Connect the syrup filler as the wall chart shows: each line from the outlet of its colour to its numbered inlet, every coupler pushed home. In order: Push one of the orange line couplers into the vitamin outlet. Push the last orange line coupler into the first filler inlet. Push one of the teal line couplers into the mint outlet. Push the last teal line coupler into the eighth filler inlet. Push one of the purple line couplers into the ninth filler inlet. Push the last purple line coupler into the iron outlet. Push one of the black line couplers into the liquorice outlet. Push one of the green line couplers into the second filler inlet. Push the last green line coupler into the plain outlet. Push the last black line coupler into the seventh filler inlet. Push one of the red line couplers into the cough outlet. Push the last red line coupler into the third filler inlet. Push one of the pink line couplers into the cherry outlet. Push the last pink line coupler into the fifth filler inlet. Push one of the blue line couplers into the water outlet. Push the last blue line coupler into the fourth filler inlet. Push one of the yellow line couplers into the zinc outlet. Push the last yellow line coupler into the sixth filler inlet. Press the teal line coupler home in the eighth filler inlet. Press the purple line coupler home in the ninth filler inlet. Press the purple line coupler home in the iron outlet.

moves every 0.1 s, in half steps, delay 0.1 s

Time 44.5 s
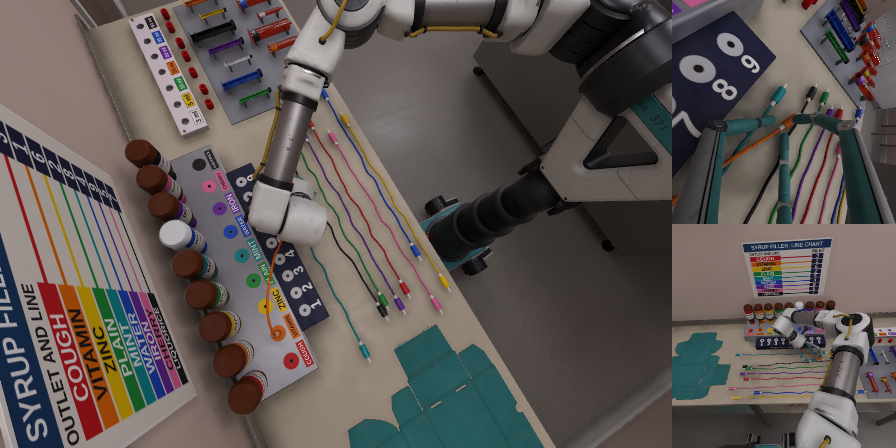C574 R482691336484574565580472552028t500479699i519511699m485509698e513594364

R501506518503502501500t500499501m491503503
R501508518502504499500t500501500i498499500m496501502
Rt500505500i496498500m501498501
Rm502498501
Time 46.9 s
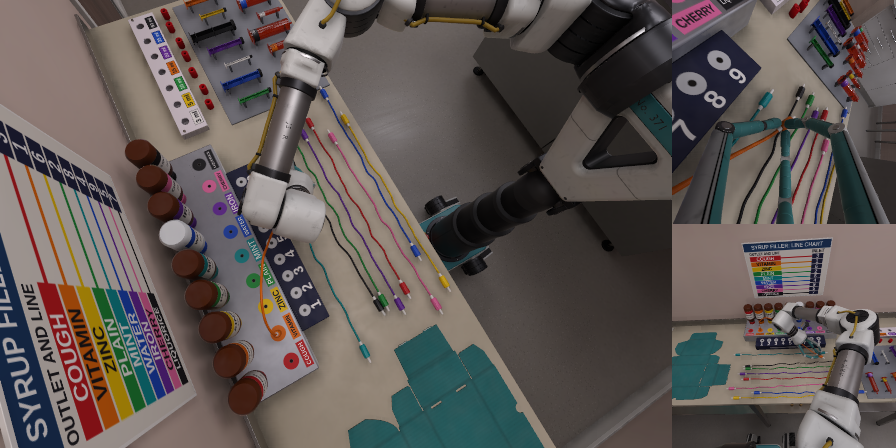C574 R482683337486573567581470550008t500489699i507504698m491508699e513590366

R502496499
hold
hold
hold
R508484485495504507500
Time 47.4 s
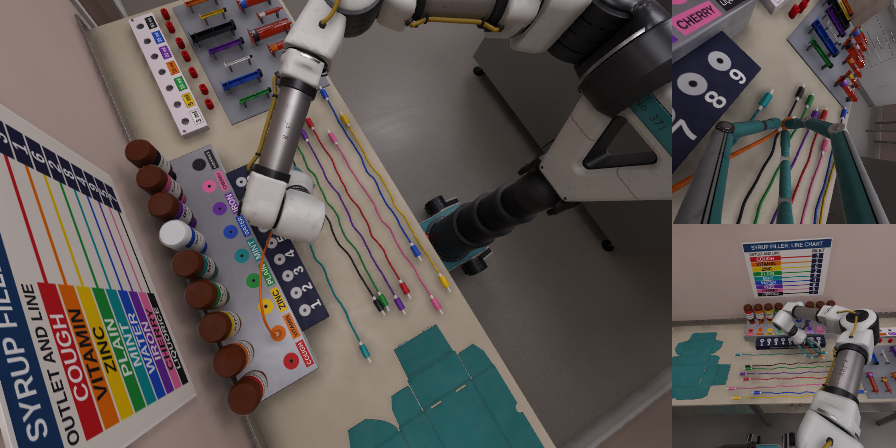C574 R482683337486573567581470550008t500489699i506504698m491508699e513590366

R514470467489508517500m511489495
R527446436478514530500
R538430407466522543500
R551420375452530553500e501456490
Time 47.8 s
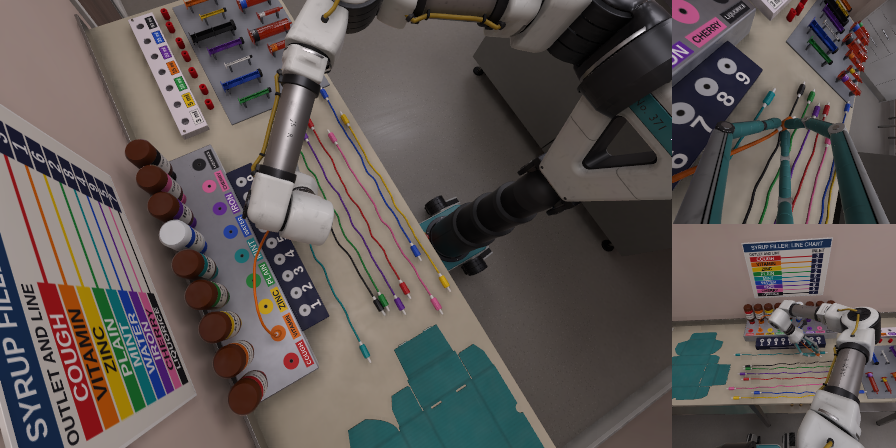C574 R484678331481576562586482548008t500489699i506504698m491508699e513588366

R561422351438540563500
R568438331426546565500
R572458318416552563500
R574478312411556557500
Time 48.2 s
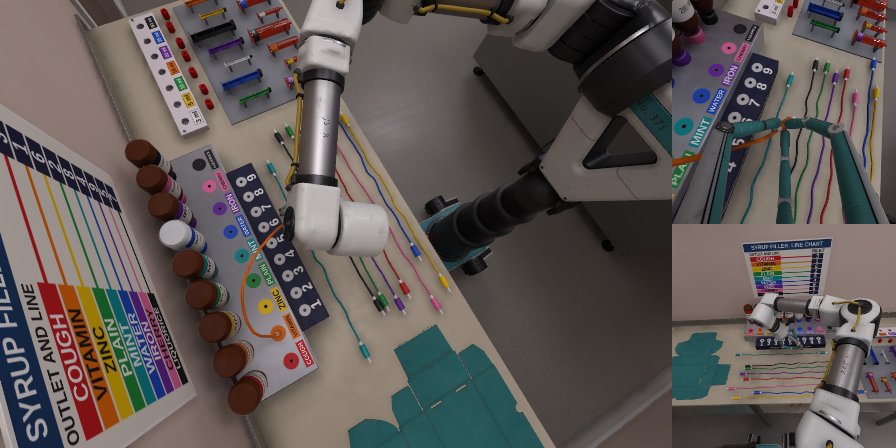C574 R493667303463585537592530524008t500489699i506504698m491508699e513581361

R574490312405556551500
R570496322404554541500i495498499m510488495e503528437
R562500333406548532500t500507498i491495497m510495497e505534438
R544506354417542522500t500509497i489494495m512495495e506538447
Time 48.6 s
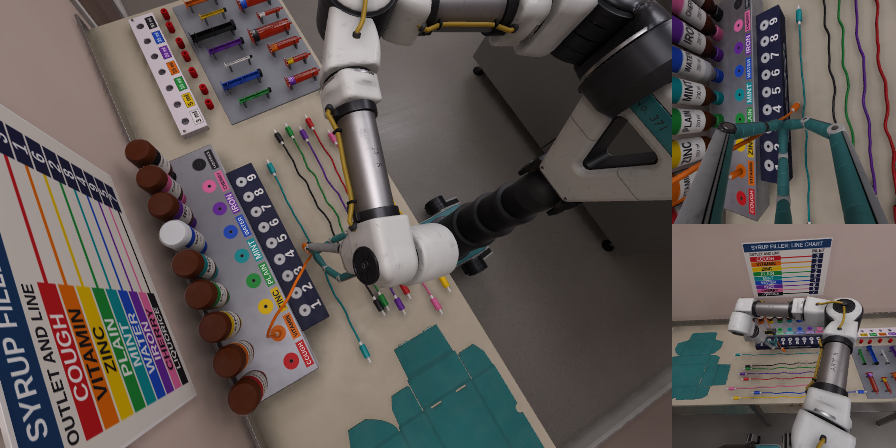C574 R502667273448585507582552476000t500493698i504503698m495501697e514585350

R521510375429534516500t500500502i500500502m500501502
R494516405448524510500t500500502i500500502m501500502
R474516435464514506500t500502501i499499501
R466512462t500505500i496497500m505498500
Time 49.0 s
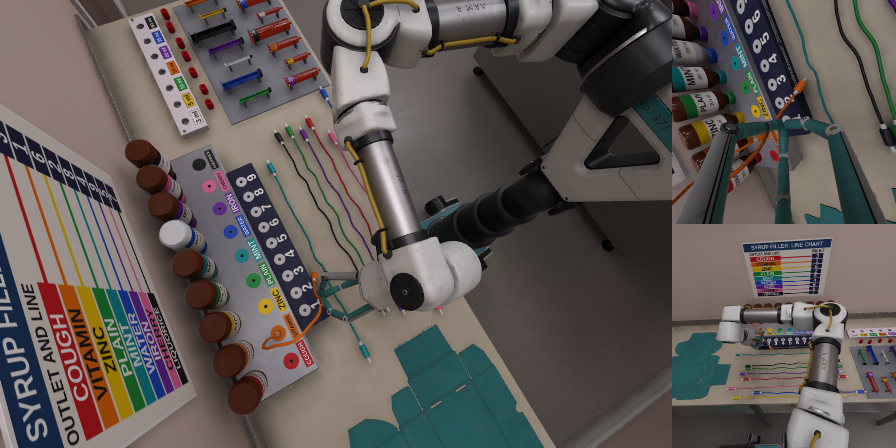C574 R503668255442581489572545448000t500493700i505503700m494503700e515591344

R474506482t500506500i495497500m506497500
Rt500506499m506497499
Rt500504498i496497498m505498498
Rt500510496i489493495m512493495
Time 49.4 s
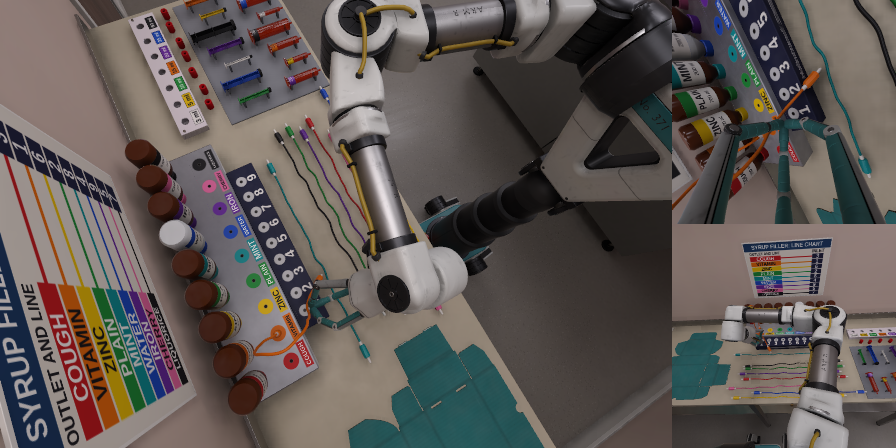C574 R499669252441580487572543445000t500495701i505504701m495503701e514592344

Rt500515494i482489491m518489491
Rt500518493i479487490m522487489
hold
hold
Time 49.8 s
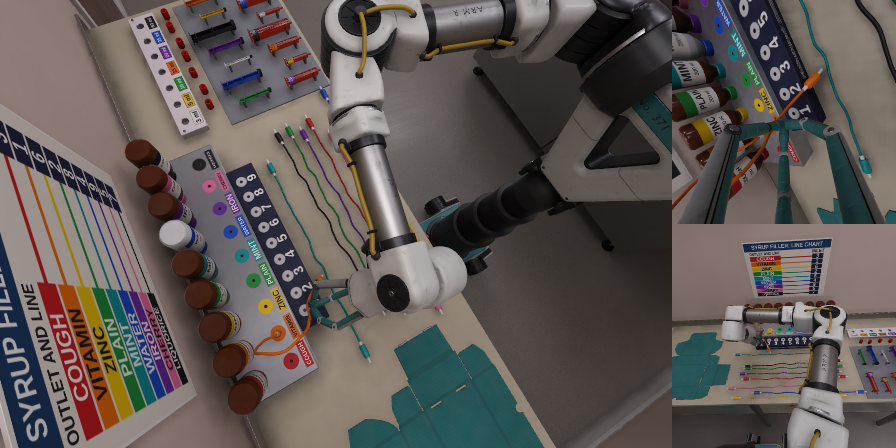C574 R499669252441580486572543445000t500496700i504503700m496503701e514592344

hold
hold
hold
hold
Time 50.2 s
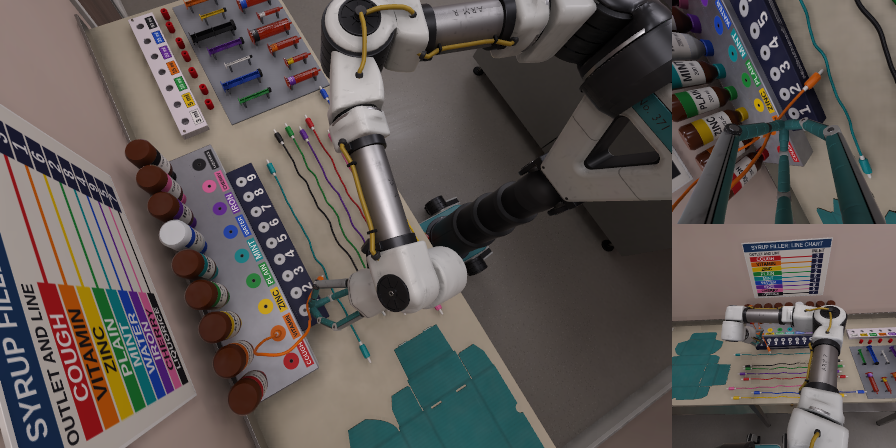C574 R499669252441580486572543445000t500496700i504503700m496503701e514592345

hold
hold
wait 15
R510498501
R517498507
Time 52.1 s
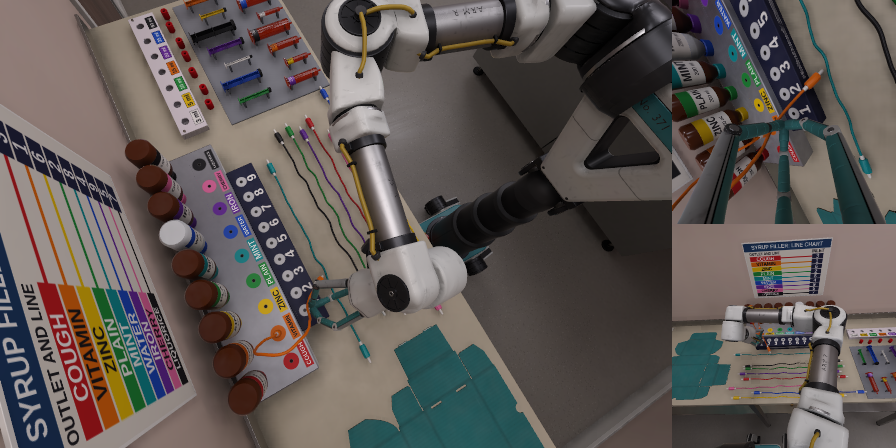C574 R499669252441580486572543445000t500496700i504503700m496503701e514592344

R531498515
R540500524497500499500t500516493m521488490
R546504534494500497500t500508496i489493493m512493493
R544510544487498493500t500492498i505502497m496502497
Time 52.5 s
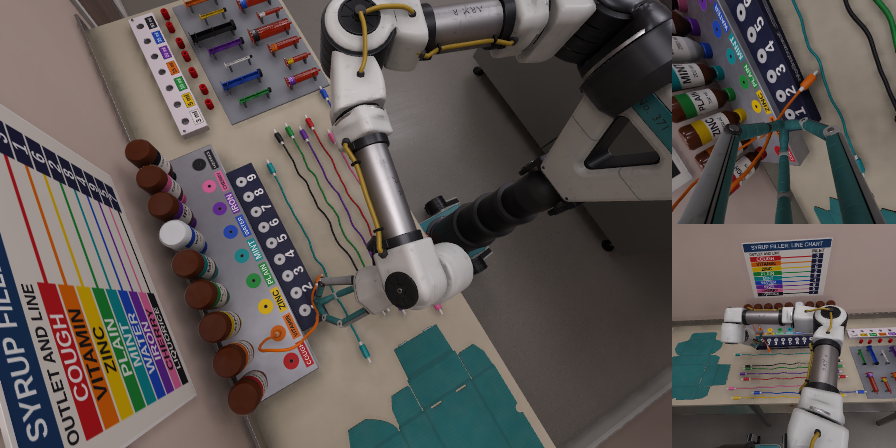C574 R503670255441580486572543445000t500496700i504503700m496503701e514593347

R537518553481496490500t500481500i516508499m485509499
R527524558477496487500t500481501i516509501m484510501
R513526559474496485500t500488501m488507501e499526625
R503526555472496486500e505522631
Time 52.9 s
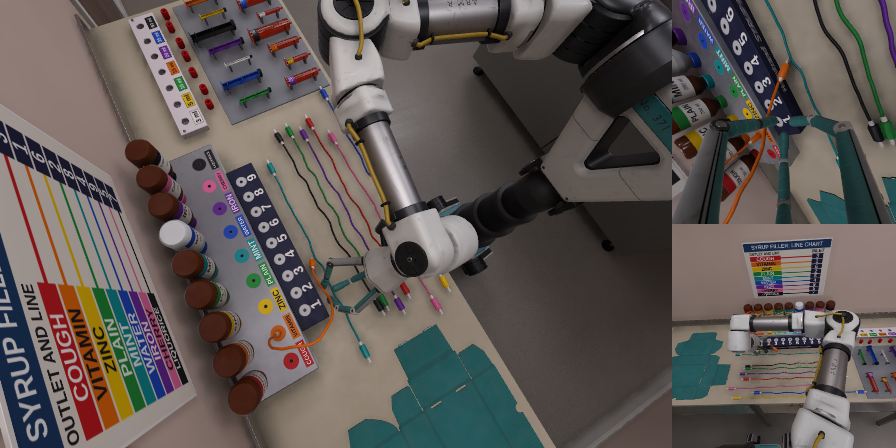C574 R509672261445581479574535443027t500479699i517510699m483510699e513595356

R498526551472496486500
R497524545475496486500i501500500
R497520536478496489500
R497514524484496491500
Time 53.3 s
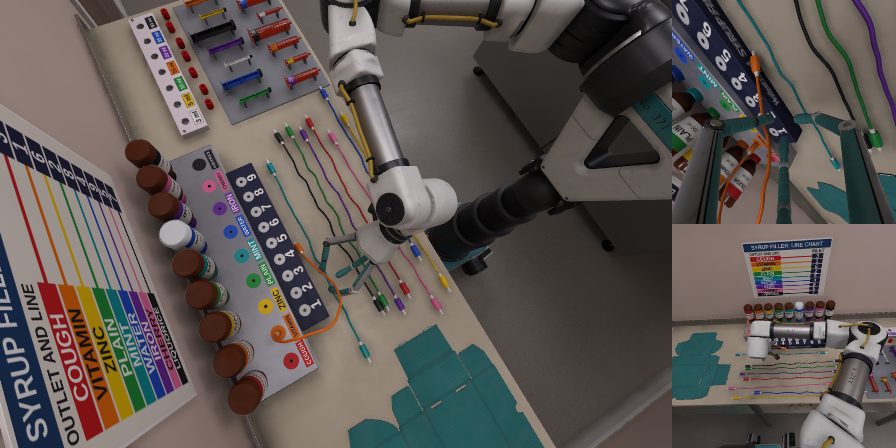C574 R509677269453581464578519440035t500476699i521512700m479512699e515599379

R500508513
R501502506
hold
hold
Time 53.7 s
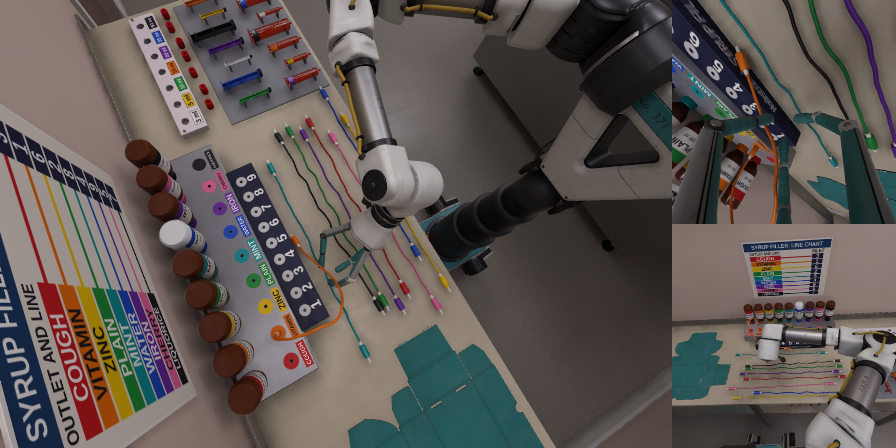C574 R508679272456580459579513440036t500476699i521512700m479512699e516601384

hold
R508494502
R513488507
R523478513
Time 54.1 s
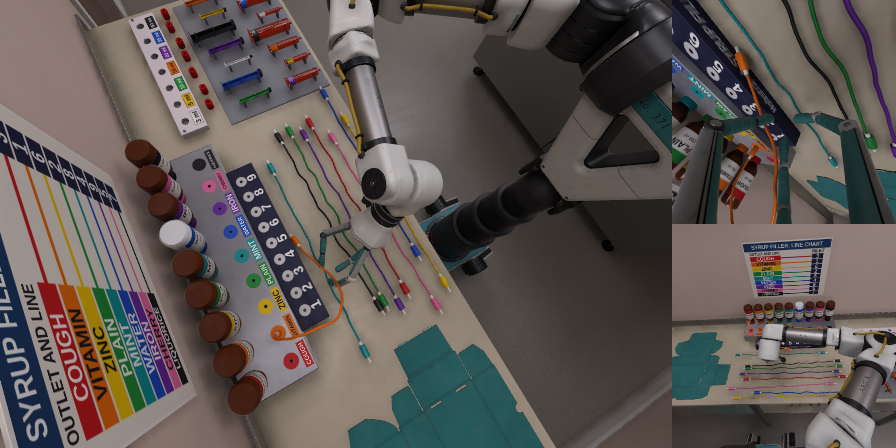C574 R509678272456580459579513440036t500476699i521512700m479512699e516601384

R531468520
R538462525
R540460528e505476527
R530464531508494498500
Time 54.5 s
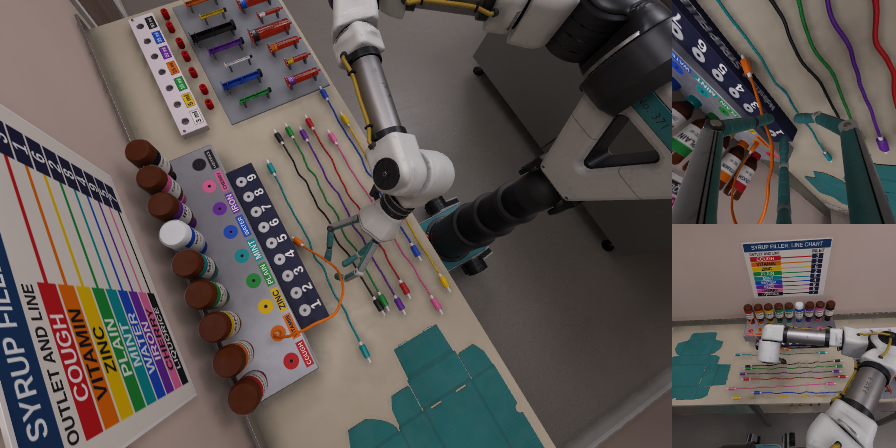C574 R514673276456580459579513440036t500476699i521512700m479512699e517598387

R515470533514488497500t500502500i498499500m501499500
R492482532525480496500t500504499i494497498m505497499
R471494531533472494500t500502500i499499500m501499500
R454504529539466493500
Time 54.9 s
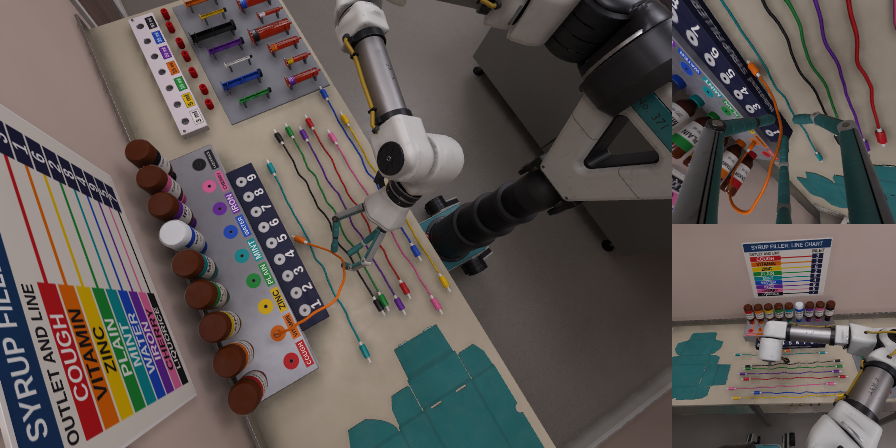C574 R515670280460583463583516447029t500478699i518510699m482510699e517595390

R446508527543462491500i502501501
R445512525543462491500
R446512522541464492500
R454510520536470492500
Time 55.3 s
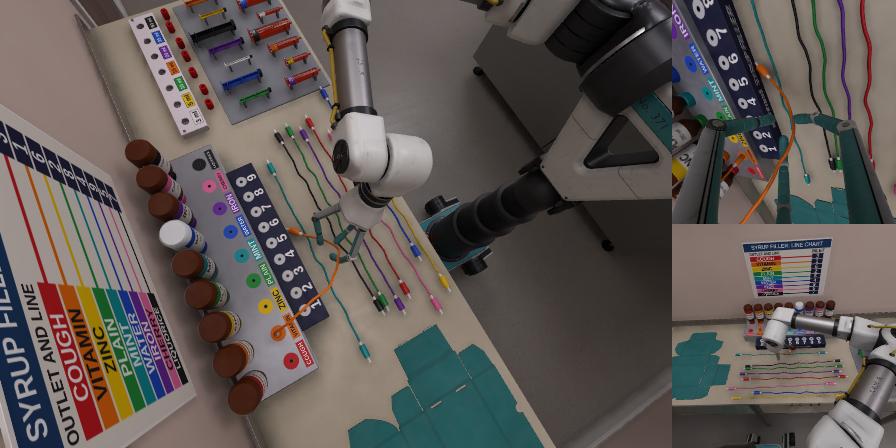C574 R507673286470592475592522469031t500478699i519511700m481511699e517591390

R463508515528476494500
R478504510519484497500
R489500506511490499500
hold
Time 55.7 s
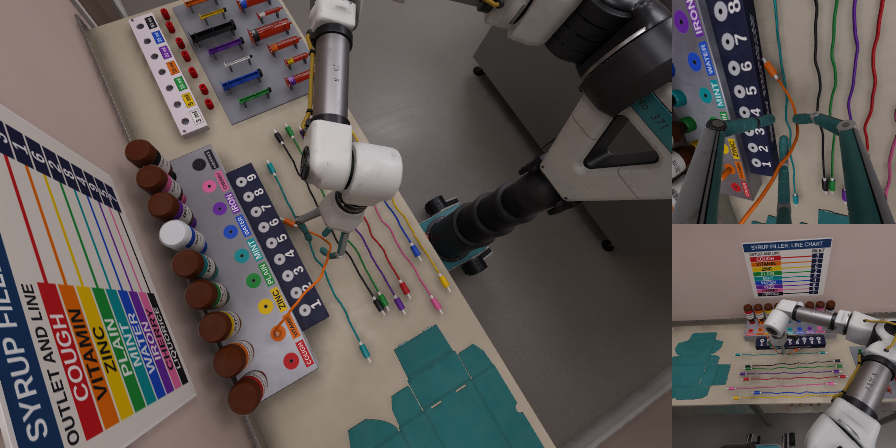C574 R502674289476596486596522484031t500478699i519511700m481511699e516589386

hold
hold
hold
hold
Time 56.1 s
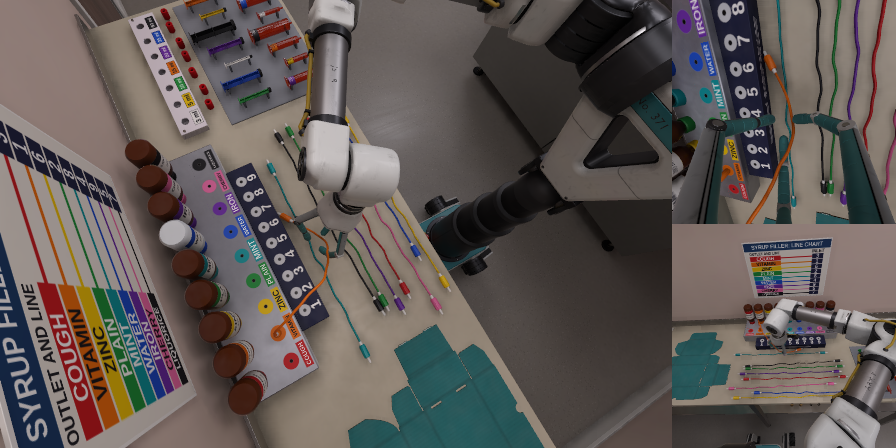C574 R501674289476596487596522486031t500478699i519511700m481511699e516589386

hold
R504502498494498501500
R504504498486498503500
R504510498475494504500
R504510498467494506500
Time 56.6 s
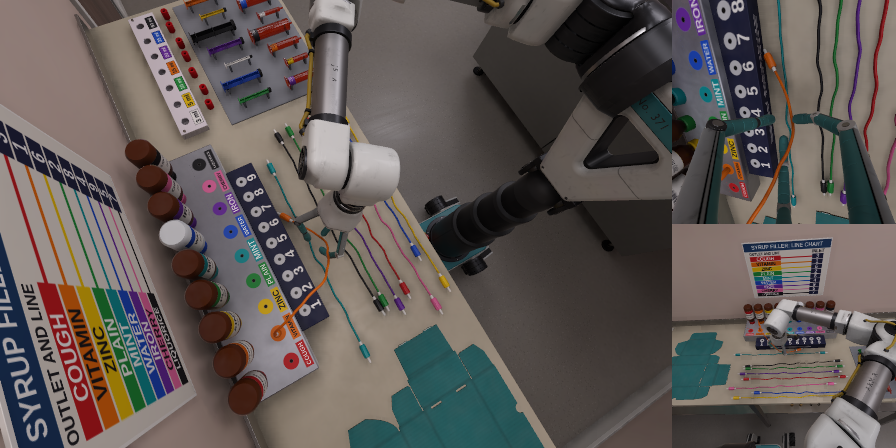C574 R501675289475596485596522486031t500478699i519511700m481511699e516590387

R506512499464492506500
R506510499469492505500e528518573
R506506499477494503500
R505502497
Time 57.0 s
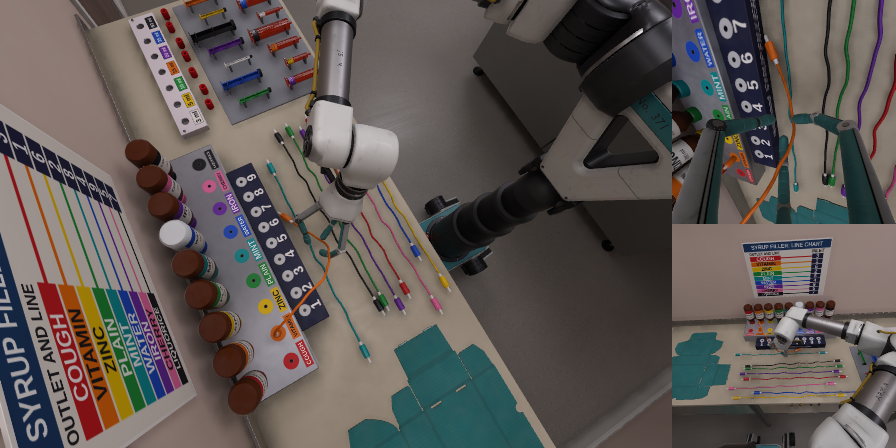C574 R501677288474591468596523485031t500478699i519511700m481511699e520594398

hold
Rt500503500i497499500m502499500
Rt500505500i495498500m504498500
Rt500505500m504498500
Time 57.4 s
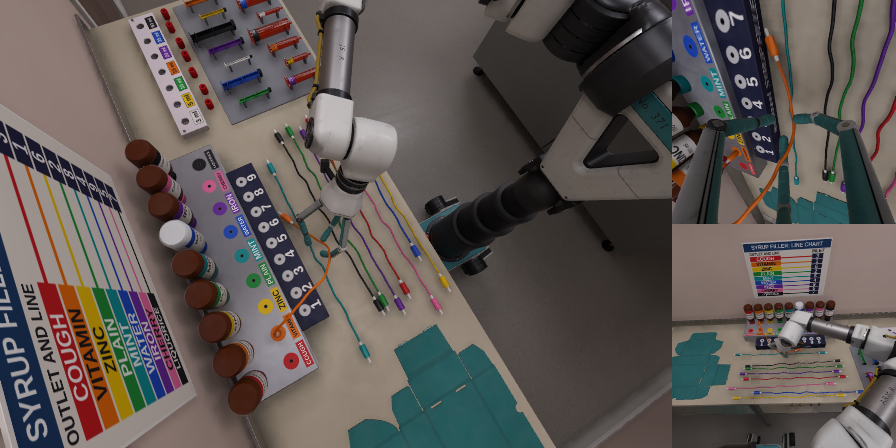C574 R501677287474589462596523486031t500479699i519511700m481511699e521594401

Rt500505500i495497500m504498500
Rt500505500i495497500m504498500
Rt500505500i495497500m504498500
Rt500505500i495497500m504498500
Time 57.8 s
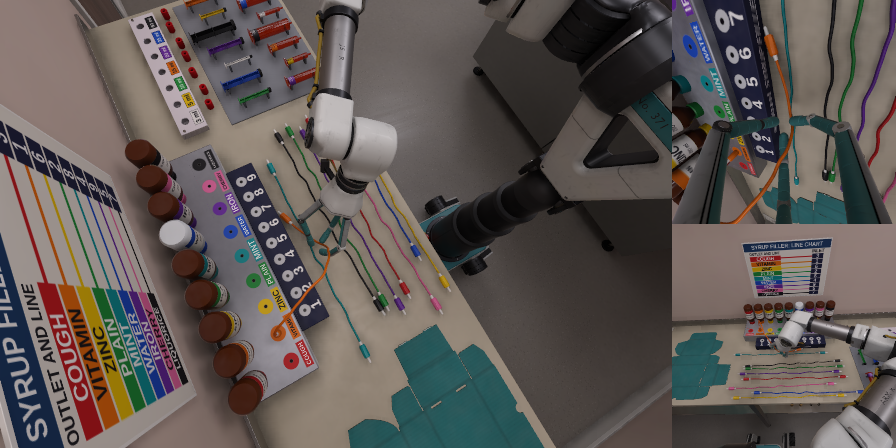C574 R501677287474589462596522486018t500486699i513507700m486508699e521594401

Rt500505500i495497500m504498500
Rt500505500i495497500m504498500
Rt500505500i495497500m504498500
Rt500505500i495497500m504497500
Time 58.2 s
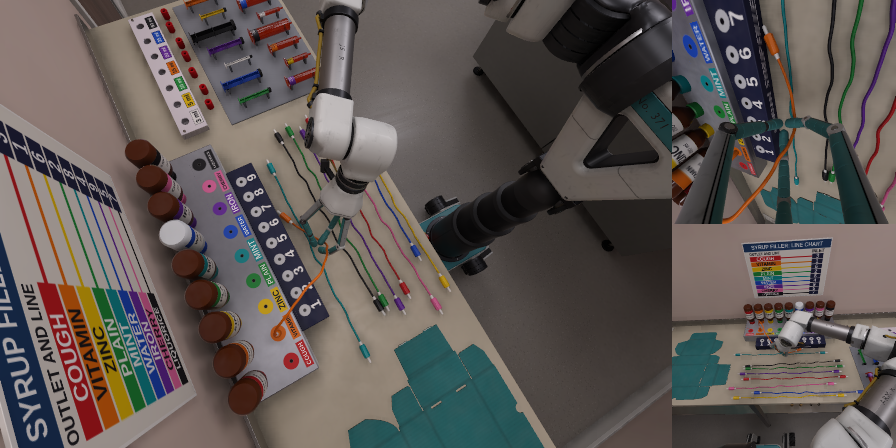C574 R501677287474589462596522486005t500492699i507504700m490506700e521594401

Rt500505500i494497499m504497500
Rt500506500i493496499m505497500
Rt500507499m505497499
Rm506496499
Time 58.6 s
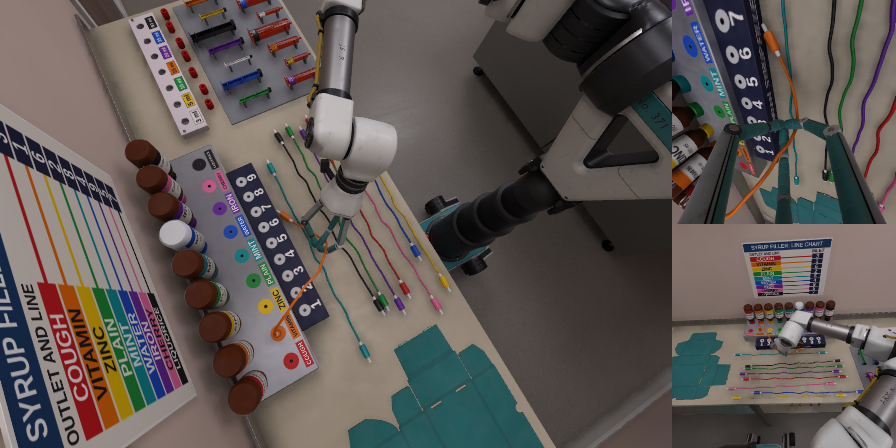C574 R501677287474589462596522486000t500496701i504504702m494504701e521594401

Rm507496499
hold
Rt500507497i492494496m506496497
Rt500512495i486491493m511493494
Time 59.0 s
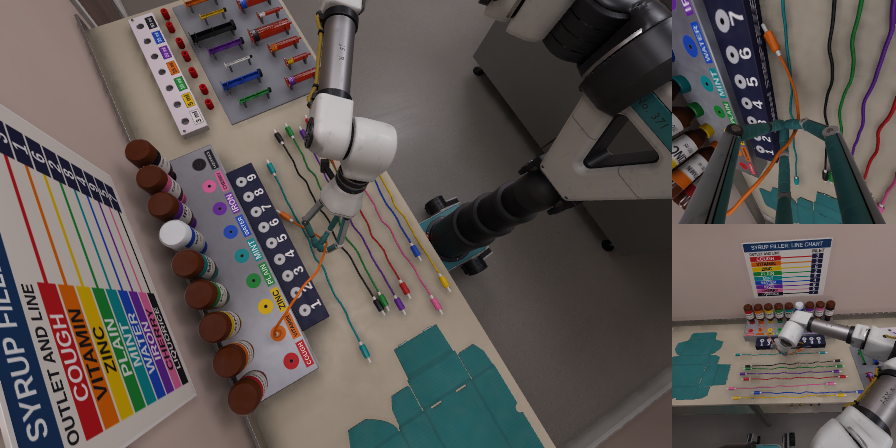C574 R501677287474589462596522486000t500496701i504504702m495504702e521594401

Rt500513495i484489492m514491493
Rt500513495
hold
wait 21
R498494505504494503500
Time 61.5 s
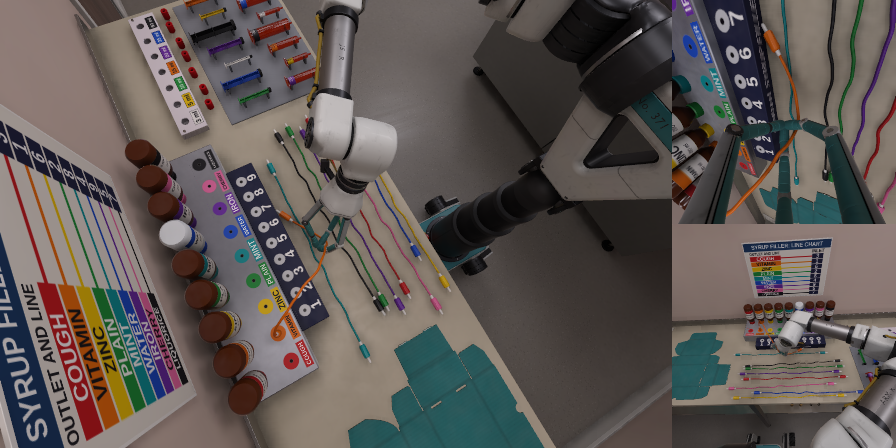C574 R501677287474589462596522486000t500497701i503504701m495504701e521594401

R491488514507488505500
R478478528515474510500
R467468540522462515500
R455458552530450518500
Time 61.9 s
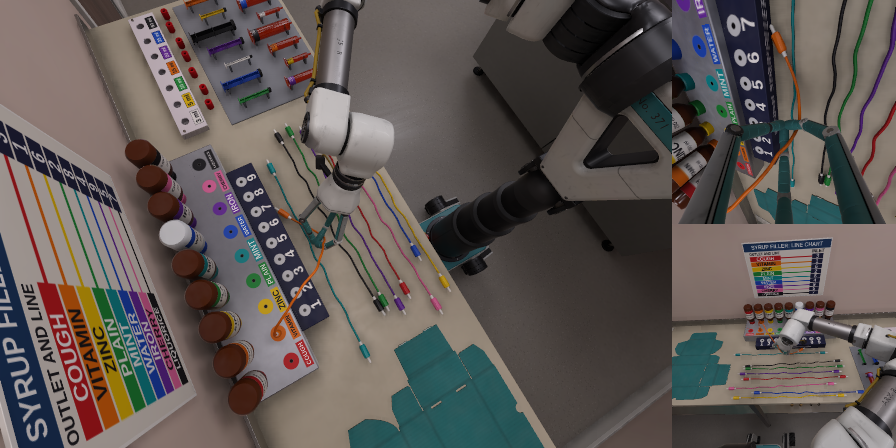C574 R499675291474590465596527497000t500497701i503504701m495503701e522592403

R448452560536440519500
R444448564540432519500
R445448566542428518500
R447452567542428518500e509470518
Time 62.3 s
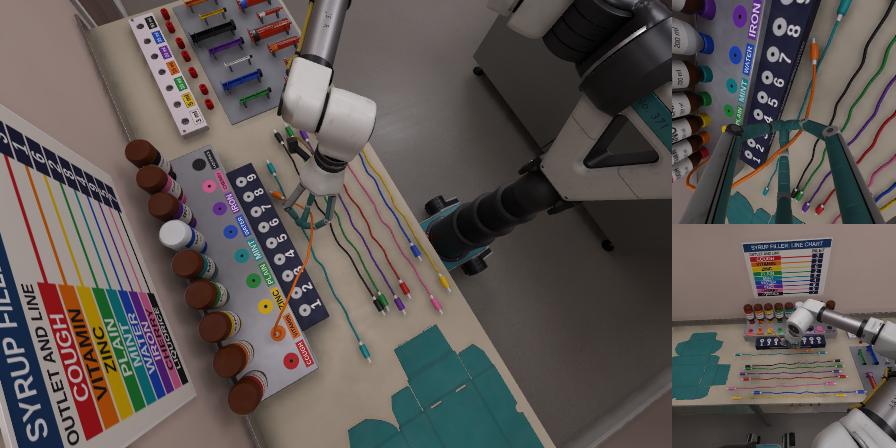C574 R490668301475593474587534535000t500497701i503504701m495503701e524588406

R451458570538430516500e512474518
R459468576534436513500e518482529
R468482583530444509500e523492538
R477492588523458506500e528502548
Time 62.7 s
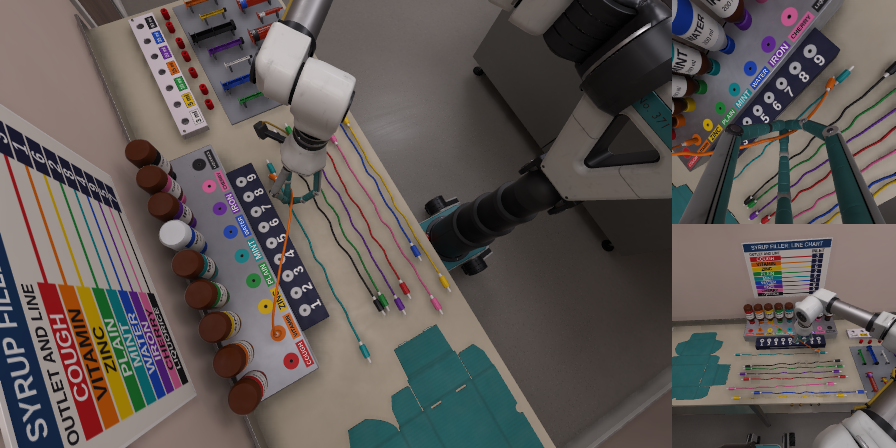C574 R483663313475595483566530569000t500497701i503504701m495503701e526584410

R485502590516472505500e537506555
R492506582
R495508571
R498504551
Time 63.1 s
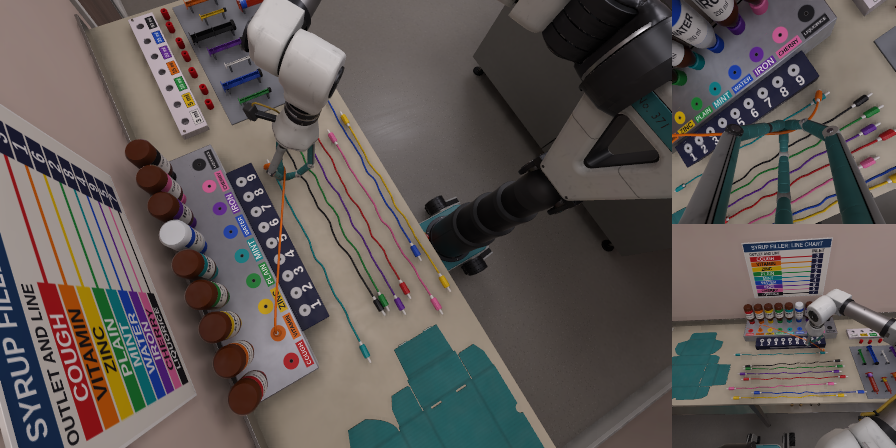C574 R480664326475596486557526578000t500497701i503504701m494503701e531585418

R499502532
hold
hold
hold
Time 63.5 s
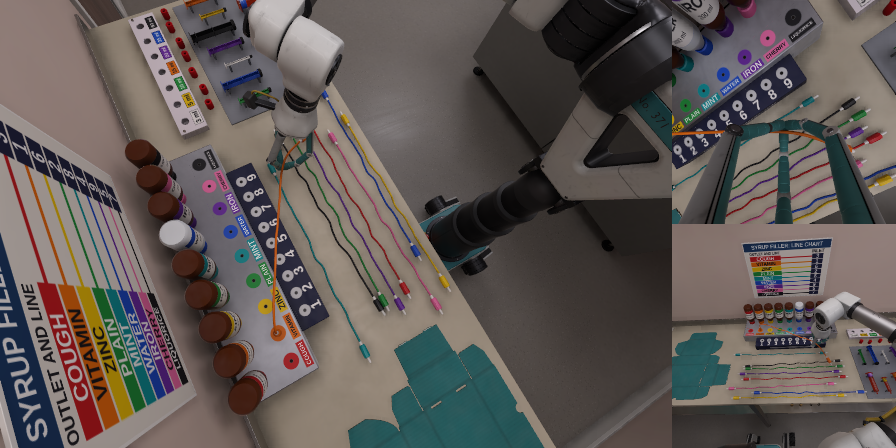C574 R480664330475596487557526578000t500497701i503504701m495503701e533586421

hold
hold
hold
hold
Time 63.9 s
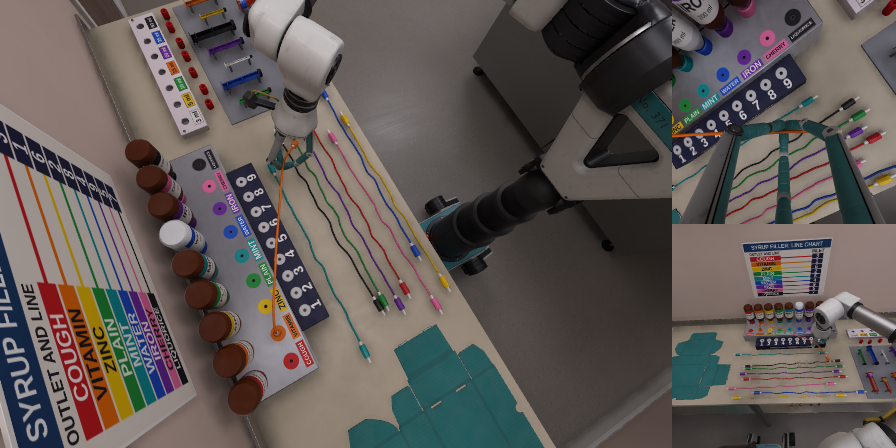C574 R480664330475596487557526578000t500497701i503504701m495503701e533586421

hold
hold
hold
hold
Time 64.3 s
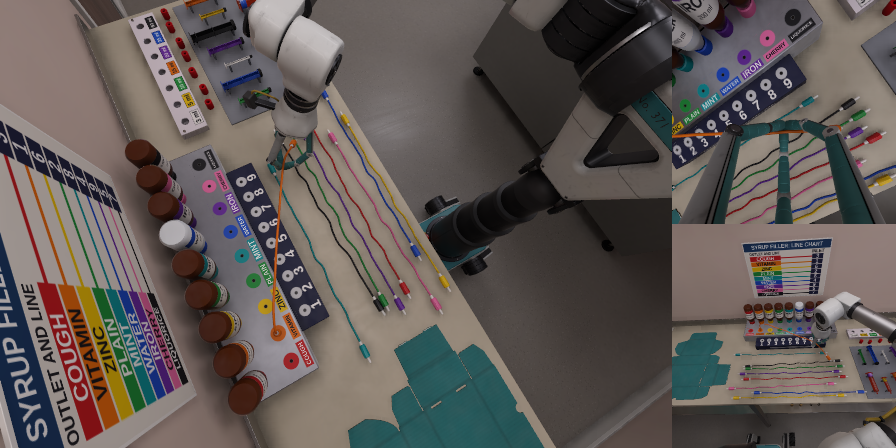C574 R480664330475596487557526578000t500497701i503504701m495503701e533586421

hold
hold
hold
hold
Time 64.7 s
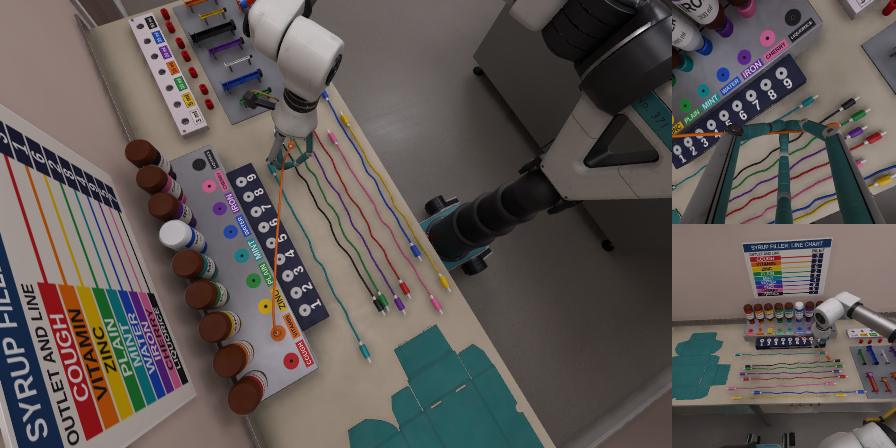C574 R480664330475596487557526578000t500497701i503504701m495503701e533586421

hold
hold
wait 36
R502494499500502500500
R503490496500504500500
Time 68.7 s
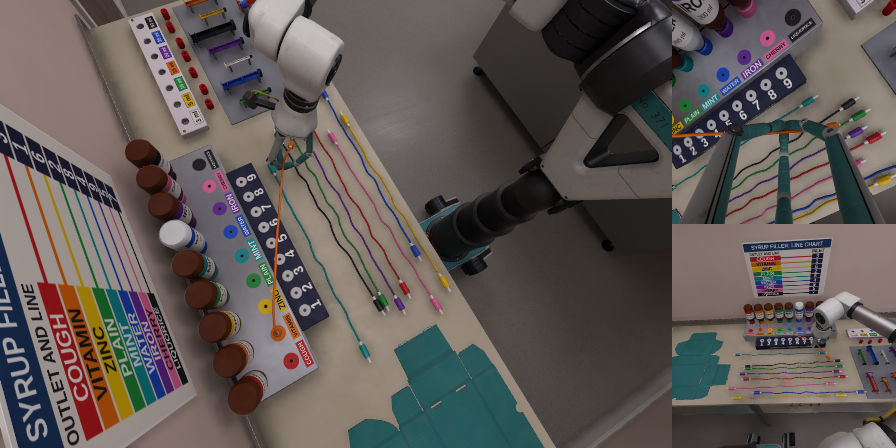C574 R480664330475596487557526578000t500497701i503504701m495503701e533586421

R502484492500508500500
R502480487500510500500
R500476479500514500500
R500474475500516500500
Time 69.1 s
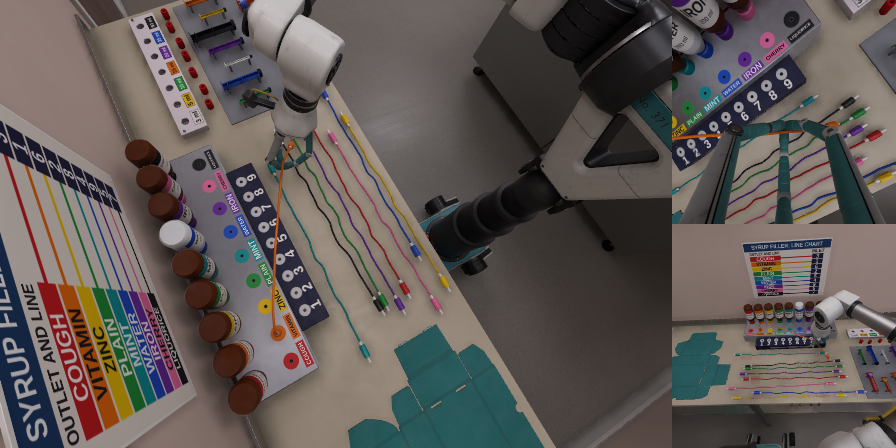C574 R479663330475596487559526576000t500497701i503504701m495503701e532585420

R499476469500520500500
R500478466500520500500
R499484464500520500500
R500488466500518500500
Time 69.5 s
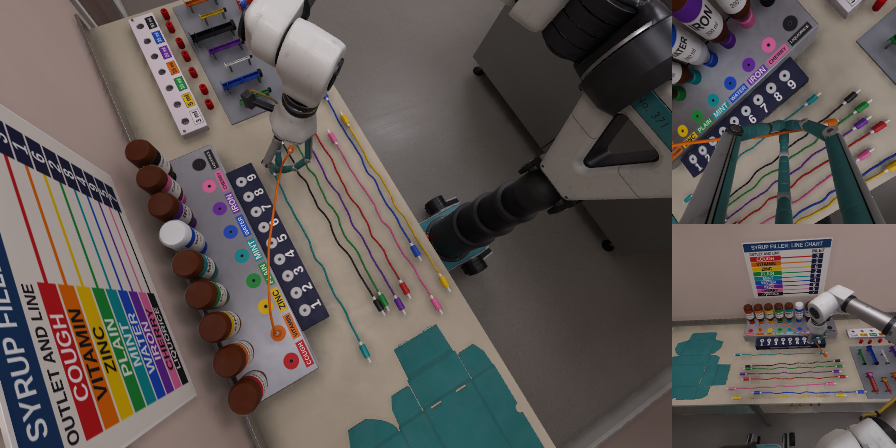C574 R479659325474596490567526570000t500497701i503504701m495503701e529583414

R499492469500516500500
R500494470501514502500
R499496478
R502498483
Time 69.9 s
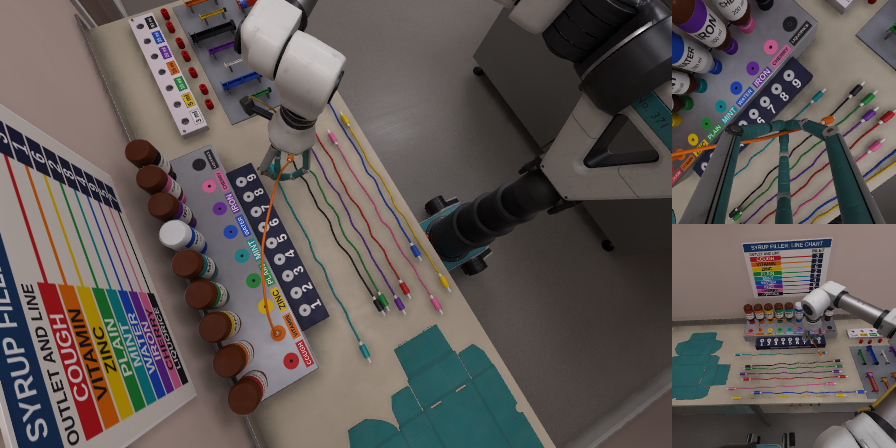C574 R478658321473596492572526564000t500497701i503504701m495503701e526583410

R501498490500502500500
hold
hold
hold
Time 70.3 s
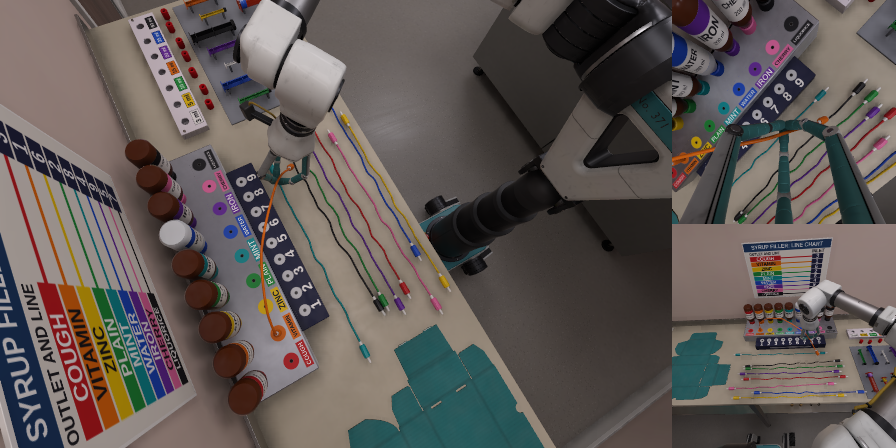C574 R478658319473596493574526562000t500497701i503504701m495503701e525582408

hold
hold
hold
hold
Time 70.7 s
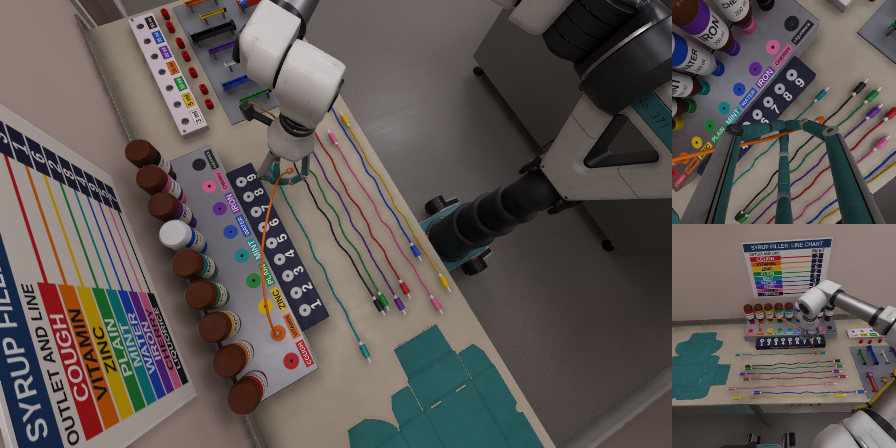C574 R478658319473596493574526562000t500497701i503504701m495503701e525582408

hold
hold
hold
hold
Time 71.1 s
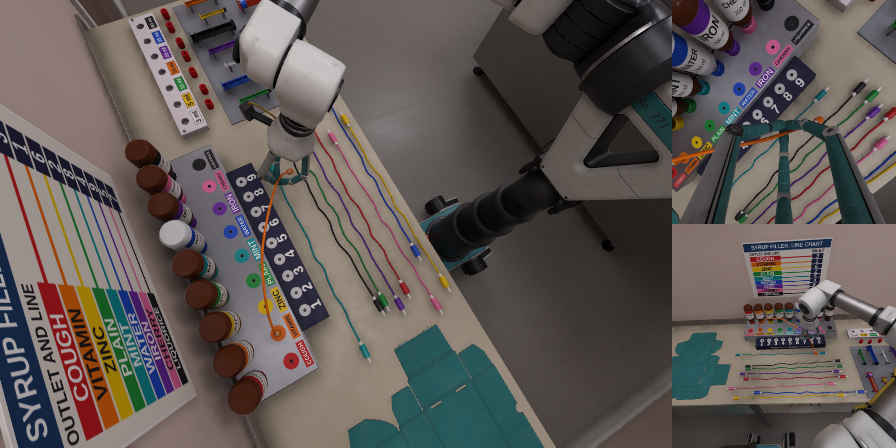C574 R478658319473596493574526562000t500497701i503504701m495503701e525582408

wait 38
R504496503
R501498506
R498498513
R496500518
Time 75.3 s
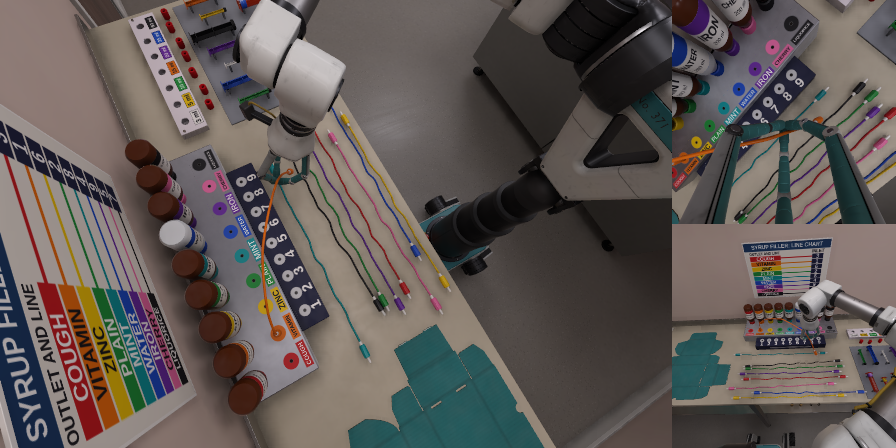C574 R478658319473596493574526562000t500497701i503504701m495503701e525583408

R495508521
R494514523
R497524520
R497528515e506508511
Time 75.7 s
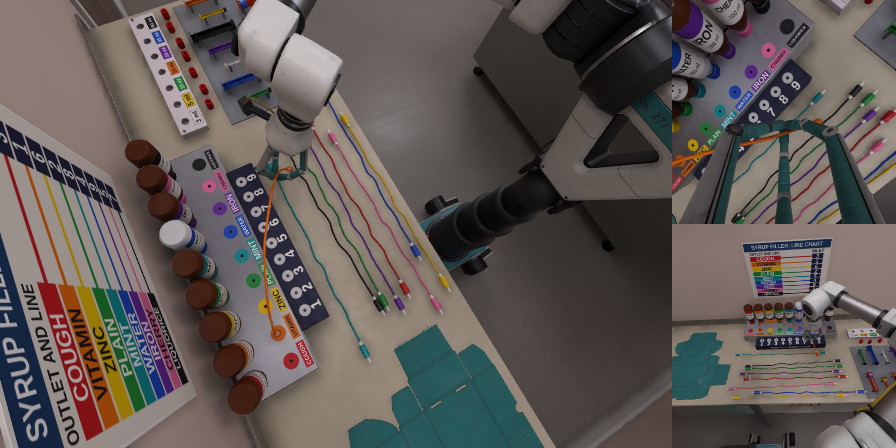C574 R477659322473596493574526562000t500497701i503504701m495503701e526583411

R499532507e503508505
R501534502e501506502
R506534494
R509534486
